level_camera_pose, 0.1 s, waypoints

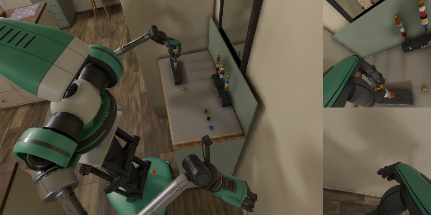R 118 707 182, 0 100 0, 97 0 -23, 96, tips 15 -12 123, 21 106 124, 4 106 125, -13 107 122, -28 104 102. L -30 804 1022, 0 100 -1, -86 0 -51, 8, tips 14 -32 124, 25 -54 126, 6 -56 125, -10 -42 56, -22 -42 51. Base. Camera 1865, -11 78 61, 99 14 0
R529677296500600500597500477096t500500500i500500500m500500500r500500500l500500500 L492701505500600499414500449008t500500500i500500500m500500500r500500500l500500500 B500500500

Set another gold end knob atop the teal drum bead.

L492700512500600499417500445000t503485495i497509496m500506497l501501501
